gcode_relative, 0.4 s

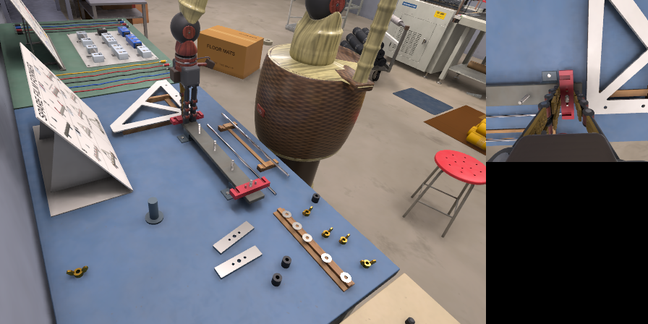R 477 -4 63, -1 0 -100, 20 -98 0, 27. Base. Camera 702 879 605, -36 -69 -63, -92 38 11

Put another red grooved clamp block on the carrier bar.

G91 G1 X0.0 Y0.0 Z0.0 A0.0 B0.0 C0.0 S38.5
